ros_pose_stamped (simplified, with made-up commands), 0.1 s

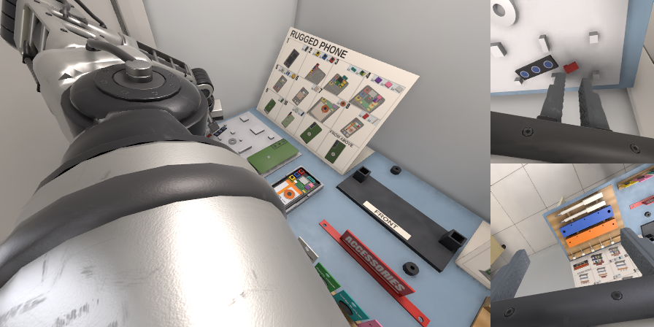R 273 -297 521, 0 0 -100, 0 100 0, 110. L 177 645 35, 5 31 -95, -98 18 0, 18. Base. Head 66 49. Camera 71 71 508, 26 60 -76, 92 -40 0
right_pose: {position: {x: 0.2733, y: -0.2965, z: 0.5210}, orientation: {x: 0.000, y: 1.000, z: 0.000, w: 0.000}}
right_gripper: {position: 0.1100}
left_pose: {position: {x: 0.1770, y: 0.6452, z: 0.0351}, orientation: {x: -0.633, y: 0.758, z: 0.103, w: 0.121}}
left_gripper: {position: 0.0180}
base: {forward: 0.0000, left: 0.0000, turn_left: 0.000}
head: {pan: 1.158, tilt: 0.857}

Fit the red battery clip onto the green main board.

right_pose: {position: {x: 0.2733, y: -0.2965, z: 0.5211}, orientation: {x: 0.000, y: 1.000, z: 0.000, w: 0.000}}
left_pose: {position: {x: 0.1782, y: 0.6433, z: 0.0348}, orientation: {x: -0.529, y: 0.836, z: 0.082, w: 0.124}}
head: {pan: 1.156, tilt: 0.856}
